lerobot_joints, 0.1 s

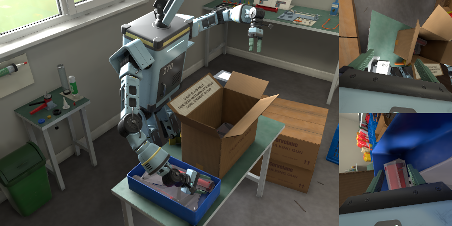R joints 50 51 -77 55 -16 38 -50, 508 -376 61, 53 65 -55, 3 -66 -75, 62. L joints 101 81 -74 104 -69 83 23, 422 394 462, 22 -42 -88, -10 -91 41, 110. Torso joints 507. Base. Camera 1006 -1400 1293, -46 68 -57, 84 54 -3
{"right_j1.pos": 49.7, "right_j2.pos": 51.5, "right_j3.pos": -77.0, "right_j4.pos": 54.7, "right_j5.pos": -15.8, "right_j6.pos": 38.5, "right_j7.pos": -49.9, "right_grip.pos": 57, "left_j1.pos": 100.6, "left_j2.pos": 80.9, "left_j3.pos": -73.9, "left_j4.pos": 104.4, "left_j5.pos": -68.5, "left_j6.pos": 83.1, "left_j7.pos": 22.9, "left_grip.pos": 100, "t1.pos": 506.6, "forward.pos": 0.0, "left.pos": 0.0, "turn_left.pos": 0.0}

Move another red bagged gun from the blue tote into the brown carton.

{"right_j1.pos": 49.9, "right_j2.pos": 50.4, "right_j3.pos": -77.0, "right_j4.pos": 54.1, "right_j5.pos": -16.0, "right_j6.pos": 37.8, "right_j7.pos": -50.0, "right_grip.pos": 20, "left_j1.pos": 100.6, "left_j2.pos": 80.7, "left_j3.pos": -73.9, "left_j4.pos": 104.1, "left_j5.pos": -68.5, "left_j6.pos": 83.1, "left_j7.pos": 22.7, "left_grip.pos": 100, "t1.pos": 506.4, "forward.pos": 0.0, "left.pos": 0.0, "turn_left.pos": 0.0}
